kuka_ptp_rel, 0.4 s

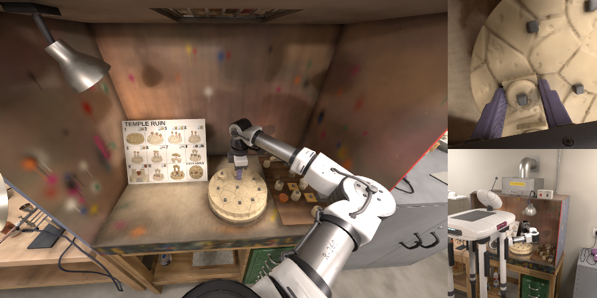R joints 62 96 -85 104 -83 94 -50, 724 -85 951, -1 -1 -100, -100 -5 1, 39. Torso joints 627. Base. Head -2 36. Camera 257 -3 1434, 80 -3 -59, -4 -100 0

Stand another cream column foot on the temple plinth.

PTP_REL {A1 0.03, A2 0.01, A3 0.02, A4 0.05, A5 0.01, A6 -0.01, A7 0.02}
GRIP(54.3)
